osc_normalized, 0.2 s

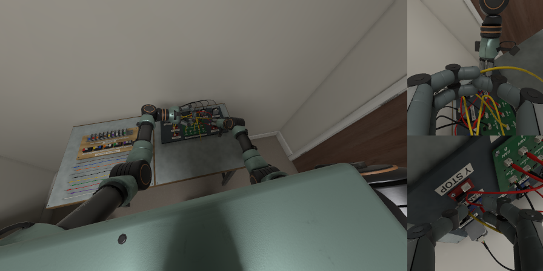R 621 -211 60, 60 24 -76, 30 81 50, 18, tips 0 -18 145, 12 17 146, -12 17 147. L 584 -77 232, 0 -95 -31, -77 20 -61, 0, tips 0 6 130, 12 -3 130, -12 -3 131. Base. Camera 120 -15 812, 50 -11 -86, -22 -98 0

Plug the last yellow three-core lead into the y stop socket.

[0.008, 0.000, 0.016, -0.008, 0.036, 0.203, 0.72, 0.000, 0.000, 0.000, 0.000, 0.000, 0.000, 0.000, 0.000, 0.000, 0.000, 0.000, 0.000, 0.000, 0.000, 0.000, 1.00, 0.000, 0.000, 0.000, 0.000, 0.000, 0.000, 0.000, 0.000, 0.000, 0.000, 0.000, 0.000]
